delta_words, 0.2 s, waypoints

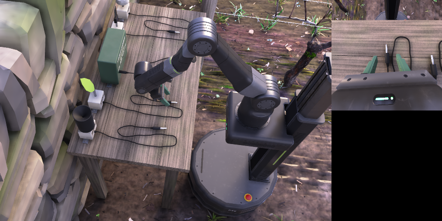R 73 1293 846, 50 86 -2, -3 0 -100, 54. Base. Camera 1334, 4 86 51, 100 -5 0

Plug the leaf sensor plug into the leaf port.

R down 15 close 29 B500500500
